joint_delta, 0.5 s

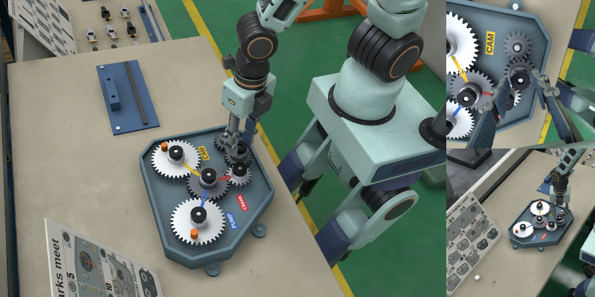R joints -12 9 -19 146 6 26 -127, 298 -32 101, 0 -1 -100, -91 -42 0, 40. Torso joints 405. Base. Camera 605 551 828, -27 -60 -75, -94 34 7

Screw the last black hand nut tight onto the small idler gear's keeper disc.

R500500500500500500500478
